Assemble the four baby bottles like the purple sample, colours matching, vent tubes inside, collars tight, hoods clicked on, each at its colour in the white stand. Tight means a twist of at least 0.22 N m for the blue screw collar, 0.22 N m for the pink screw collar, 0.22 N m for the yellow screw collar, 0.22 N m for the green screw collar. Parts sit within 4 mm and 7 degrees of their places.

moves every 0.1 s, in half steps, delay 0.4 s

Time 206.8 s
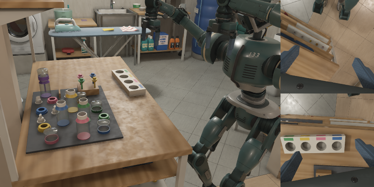C526 R517592597500600500557500418110e563562651 L589579519501600500557500418110e638538463

hold
R500494500 L500494500
R500482500e500482500 L500482500e500482500
R500464500e500464500 L500464500e500464500
R500452500e500452500 L500452500e500454500
R500446500e501450498 L500448500e501454503
R500450500e501454498 L500450500e501456503
R500460500e500460500 L500458500e500460500
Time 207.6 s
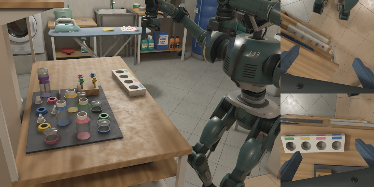C526 R517589597500600500557500418110e563561651 L589576519501600500557500418110e638537463

R500470500e499466502 L500470500e499462497
R500484500e498478504 L500484500e500472496
hold
hold
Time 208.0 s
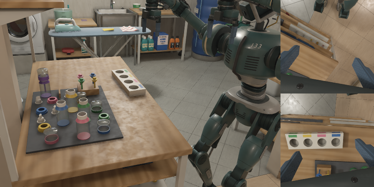C526 R517579597500600500557500418110e563551650 L589566519501600500557500418110e638527464

hold
hold
hold
B501500497
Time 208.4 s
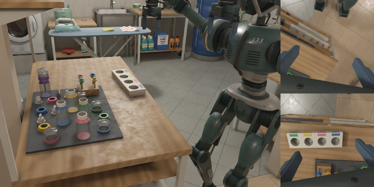C526 R517576597500600500557500418110e563546651 L589563519501600500557500418110e638521463

B502500491
B504500483
B506500476
B507500469
B509500461
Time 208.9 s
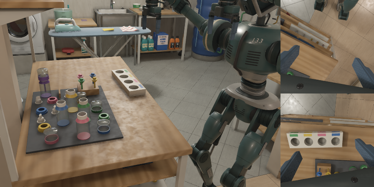C526 R517576598500600500557500418110e563546651 L589563519501600500557500418110e638521463

B511500454
B513500448
B514500442
B515500436
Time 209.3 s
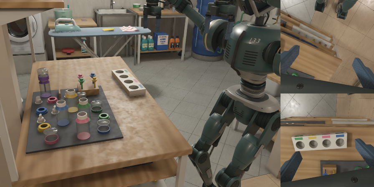C526 R518576607500600500550500413110e570546657 L584563522501600500550500413110e626521463

B516500431
B517500426
B518500423
B518499420
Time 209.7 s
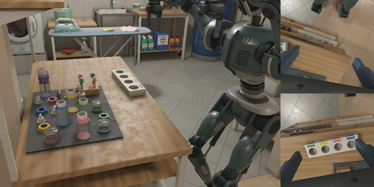C526 R522576621500600500538500407110e579546664 L576563529501600500538500407110e612521464

B519499417
B520499415
B520500415
B520500414
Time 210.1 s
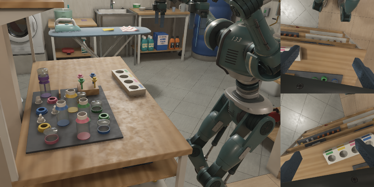C526 R533576643500600500517500401110e597546673 L566563542501600500518500402110e587521471

B520499413
B520499416
B520499417
B519500419
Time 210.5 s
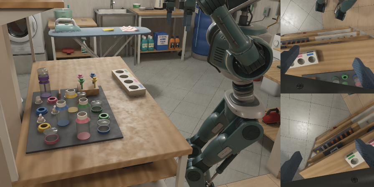C526 R551576666500600500492500400110e620546678 L558563559501600500493500400110e561521485

B518500422
B517500425
B517500430
B516500435
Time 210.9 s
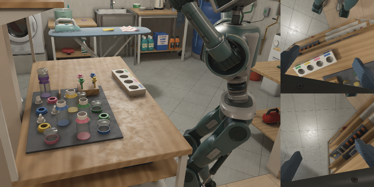C526 R574576683500600500468500405110e644546678 L554563578501600499468500405110e538521505

B514500441
B512500446
B511500452
B510500459
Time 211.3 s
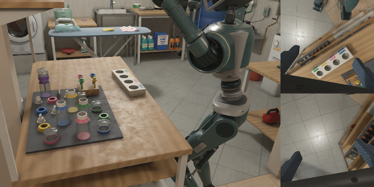C526 R597576693500600500448500415110e665546672 L555563595501600499448500415110e523521527

B508500467
B506500474
B504500481
B503500488
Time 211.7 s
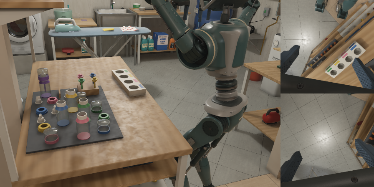C526 R617576697500600500433500425110e681546664 L558563608500600499434500425110e515521549

hold
hold
hold
hold
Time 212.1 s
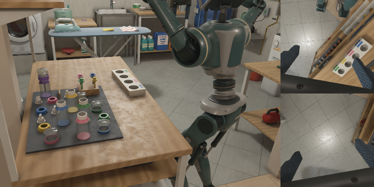C526 R625576697500600500429500430110e685546661 L560563613500600499429500430110e513521555

hold
L487514490500496500500
L475532478500492500496
L457550464500488500500
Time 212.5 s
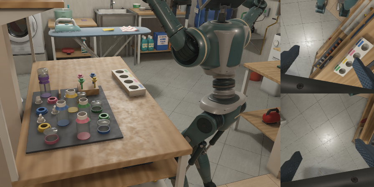C526 R626576697500600500428500431110e686546661 L560563613500600499428500430110e513521556

L446562453500486500496
L440570448500484500500e445530437
L438574447500482500500e449534432
L438574447500482500500e453538432
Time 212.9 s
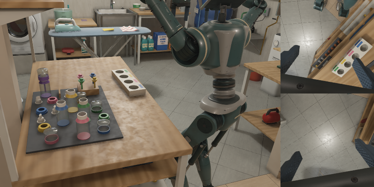C526 R626576697500600500428500431110e686546661 L557566611500600499430500428108e510523553

L439572445500484500495e455544433
L439572445500484500500e459548430
L438572447500482500497e466552428
L437566444498482499500e472556425
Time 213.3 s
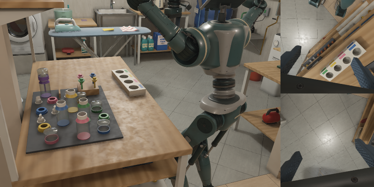C526 R626576697500600500428500431110e686546661 L545580600500600500439500421104e499529541

L433562443500482500497e478560416
L430556439499480502500e484562410
L428552436499480502497e495566406
L424544434500480500500e506570400
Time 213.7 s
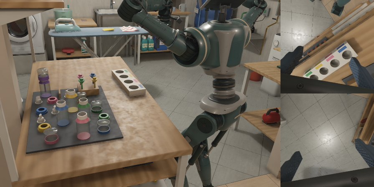C526 R626576697500600500428500431110e686546661 L533596588501600500449500414096e490539525

L423536432500478500497
L421528431499478502500
L419522430499478502496
L417516429499476502500
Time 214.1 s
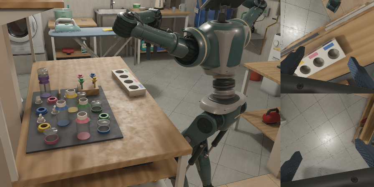C526 R626576697500600500428500431110e686546661 L516609574501600500464500407090e488557501

L416510427497476501497
L416506427497478501500
L415506428500478500496
L415506428500476500500e535540465
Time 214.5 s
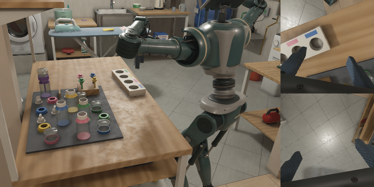C526 R626576697500600500428500431110e686546661 L502614561501600501477501403083e493569486

L414506428499476502497e529538473
L414504428499476502500
L415504428499478502496
L416506427499478502500
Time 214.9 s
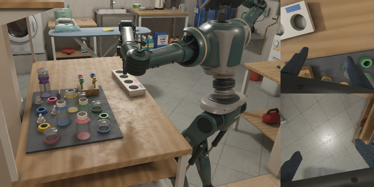C526 R626576697500600500428500431110e686546661 L485617545501600500494500400076e502580473

L414506428499476502497
L414504428499476502500
L414504428499478502496e490496509
L414504428499478502500
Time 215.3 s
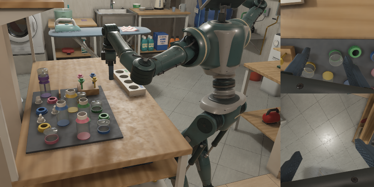C526 R626576697500600500428500431110e686546661 L468618529501600500511500401069e507586469

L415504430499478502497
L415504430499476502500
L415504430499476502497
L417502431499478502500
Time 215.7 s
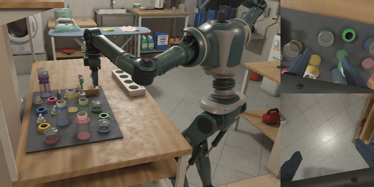C526 R626576697500600500428500431110e686546661 L451620513501600500528500404062e508586469

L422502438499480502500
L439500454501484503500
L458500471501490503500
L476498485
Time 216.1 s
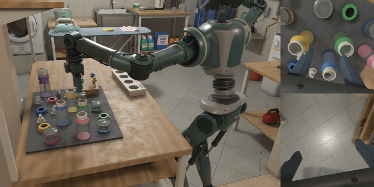C526 R626576697500600500428500431110e686546661 L434622498501600500544500410056e503581472

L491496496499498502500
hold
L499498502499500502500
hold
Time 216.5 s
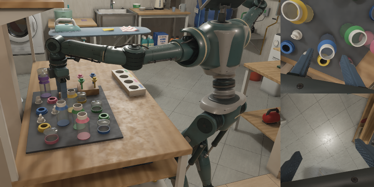C526 R626576697500600500428500431110e686546661 L422623487501600501554500416056e496575480

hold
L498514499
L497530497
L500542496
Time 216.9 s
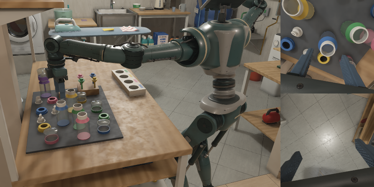C526 R626576697500600500428500431110e686546661 L421622486500600500554500416056e496575481

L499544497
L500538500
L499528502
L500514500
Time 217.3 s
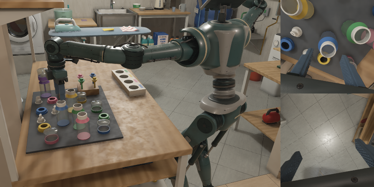C526 R626576697500600500428500431110e686546661 L420625486500600500554500416056e496575481

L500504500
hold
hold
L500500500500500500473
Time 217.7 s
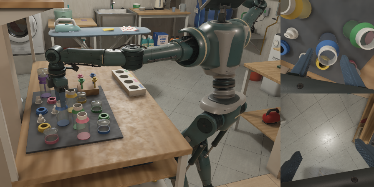C526 R626576697500600500428500431110e686546661 L420633486500600500554500416056e496577481

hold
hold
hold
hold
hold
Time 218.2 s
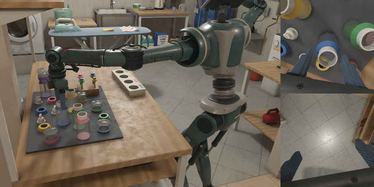C526 R626576697500600500428500431110e686546661 L420634486500600500554500416053e496577480

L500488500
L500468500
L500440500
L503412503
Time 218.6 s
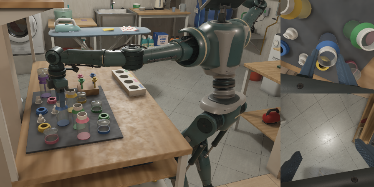C526 R626576697500600500428500431110e686546661 L420634486500600500554500416037e496577480

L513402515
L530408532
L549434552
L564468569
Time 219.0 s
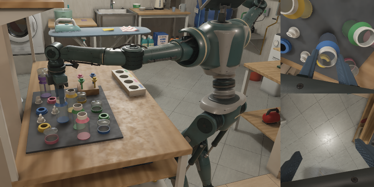C526 R626576697500600500428500431110e686546661 L420627486500600500554500416037e496576480

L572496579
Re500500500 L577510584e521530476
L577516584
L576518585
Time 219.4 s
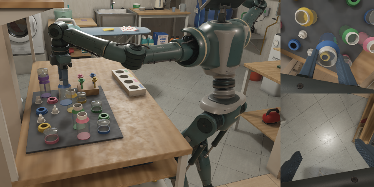C526 R626576697500600500428500431110e686546661 L426609492499600500554500416037e498575478

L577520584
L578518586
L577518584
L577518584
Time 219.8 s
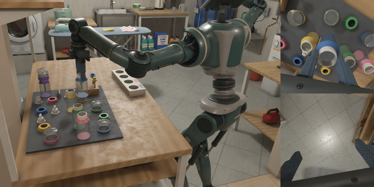C526 R626576697500600500428500431110e686546661 L441609509499600499555500416037e502581473

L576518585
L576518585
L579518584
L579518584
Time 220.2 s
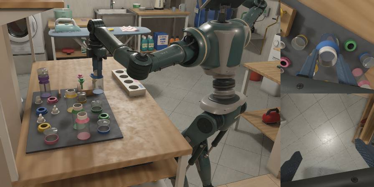C526 R626576697500600500428500431110e686546661 L456613527499600499555500416037e503582472

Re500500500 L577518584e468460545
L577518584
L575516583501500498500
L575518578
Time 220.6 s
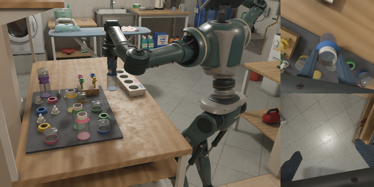C526 R626576697500600500428500431110e686546661 L472616544499600500555500416037e500578476

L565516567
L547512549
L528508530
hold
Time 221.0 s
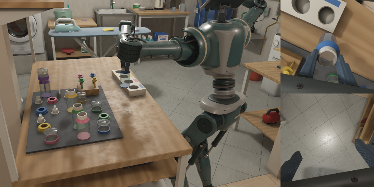C526 R626576697500600500428500431110e686546661 L487620562499600500554500416037e492569487

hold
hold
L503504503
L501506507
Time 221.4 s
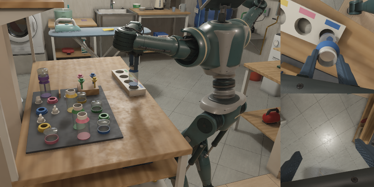C526 R626576697500600500428500431110e686546661 L497622573499600500554500416037e487563498

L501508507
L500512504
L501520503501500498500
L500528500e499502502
